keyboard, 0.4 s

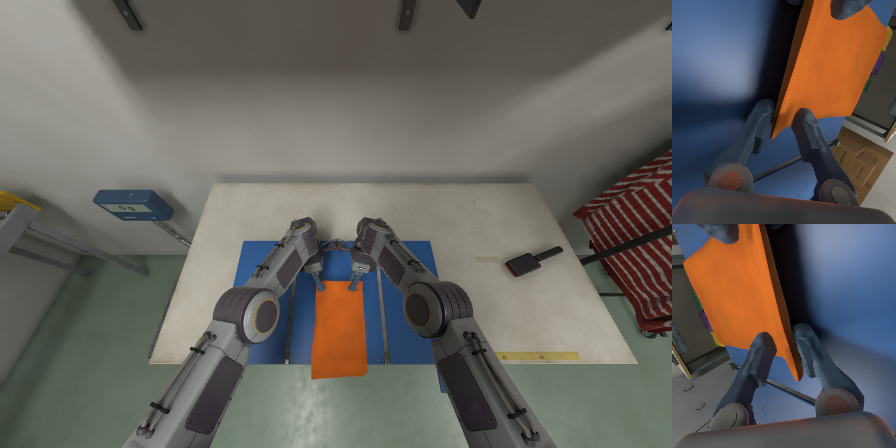R 50 667 181, -25 75 -61, 1 63 78, 16. L -44 668 181, 24 75 -61, 0 -63 -78, 16. Base. Head 0 60. Camera 1559, 0 87 50, 100 0 0

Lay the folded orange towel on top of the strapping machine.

R> r5 w6 i5 z13 L> r5 w6 i5 z14
